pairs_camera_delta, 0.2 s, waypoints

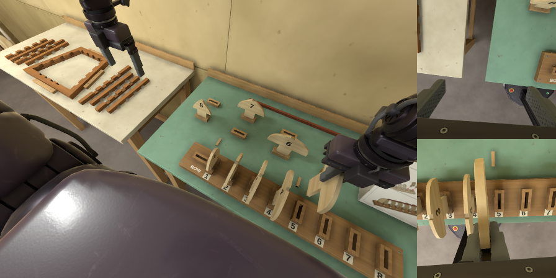R 282 92 386, 0 54 84, 88 40 -25, 9. L -260 -227 517, 0 54 84, 88 40 -25, 110. Base. Head 28 57. Camera 646, 0 -54 -84

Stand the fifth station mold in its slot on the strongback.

R: position x=-1 y=-1 z=+0 rotation rx=+0.0 ry=+0.1 rz=+0.0 grip=-9 | L: position x=-1 y=+0 z=+1 rotation rx=-0.1 ry=+0.1 rz=-0.1 | base forward=-17 left=-15 turn_left=-2.9
